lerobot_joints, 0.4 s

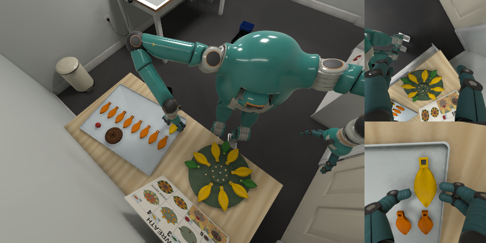R joints 74 109 -91 139 -106 54 159, 273 -382 801, 0 0 -100, 30 96 0, 50, tips 0 -34 131, 12 33 132, -12 33 132. L joints 120 86 -75 128 -64 93 90, 359 223 1059, 0 1 -100, 93 36 0, 126, tips 0 75 145, 12 -74 147, -12 -74 147. Torso joints 438. Base. Camera 640 -198 1711, -40 -14 -90, -24 97 -5
{"right_j1.pos": 74.1, "right_j2.pos": 109.4, "right_j3.pos": -90.8, "right_j4.pos": 138.6, "right_j5.pos": -105.5, "right_j6.pos": 54.0, "right_j7.pos": 159.1, "right_grip.pos": 40, "right_thumb_x.pos": 0.0, "right_thumb_y.pos": -34.5, "right_thumb_z.pos": 131.1, "right_index_x.pos": 11.5, "right_index_y.pos": 33.1, "right_index_z.pos": 131.8, "right_middle_x.pos": -11.5, "right_middle_y.pos": 33.1, "right_middle_z.pos": 131.9, "left_j1.pos": 119.8, "left_j2.pos": 86.2, "left_j3.pos": -74.8, "left_j4.pos": 127.7, "left_j5.pos": -63.6, "left_j6.pos": 93.2, "left_j7.pos": 90.4, "left_grip.pos": 100, "left_thumb_x.pos": 0.0, "left_thumb_y.pos": 75.1, "left_thumb_z.pos": 145.4, "left_index_x.pos": 11.5, "left_index_y.pos": -74.1, "left_index_z.pos": 146.5, "left_middle_x.pos": -11.5, "left_middle_y.pos": -74.1, "left_middle_z.pos": 146.5, "t1.pos": 437.9, "forward.pos": 0.0, "left.pos": 0.0, "turn_left.pos": 0.0}

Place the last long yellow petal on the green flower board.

{"right_j1.pos": 72.4, "right_j2.pos": 109.7, "right_j3.pos": -91.6, "right_j4.pos": 137.4, "right_j5.pos": -106.7, "right_j6.pos": 51.8, "right_j7.pos": 157.9, "right_grip.pos": 40, "right_thumb_x.pos": 0.0, "right_thumb_y.pos": -35.0, "right_thumb_z.pos": 130.9, "right_index_x.pos": 11.5, "right_index_y.pos": 33.6, "right_index_z.pos": 132.0, "right_middle_x.pos": -11.5, "right_middle_y.pos": 32.5, "right_middle_z.pos": 132.4, "left_j1.pos": 119.8, "left_j2.pos": 86.2, "left_j3.pos": -74.8, "left_j4.pos": 127.7, "left_j5.pos": -63.6, "left_j6.pos": 93.2, "left_j7.pos": 90.4, "left_grip.pos": 100, "left_thumb_x.pos": 0.0, "left_thumb_y.pos": 75.1, "left_thumb_z.pos": 145.4, "left_index_x.pos": 11.5, "left_index_y.pos": -74.1, "left_index_z.pos": 146.5, "left_middle_x.pos": -11.5, "left_middle_y.pos": -74.1, "left_middle_z.pos": 146.5, "t1.pos": 438.0, "forward.pos": 0.0, "left.pos": 0.0, "turn_left.pos": 0.0}
